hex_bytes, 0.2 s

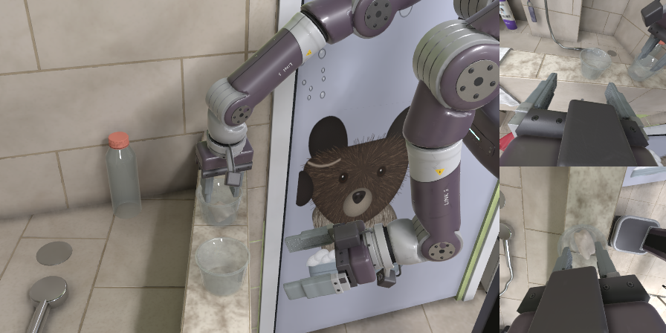R -38 617 825, -8 97 21, 93 0 36, 46. L 89 603 611, -92 39 7, 8 0 100, 94. Camera 1643, 2 56 83, 100 -3 0

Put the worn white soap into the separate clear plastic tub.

84584968D8148417C8832800800800800800800000
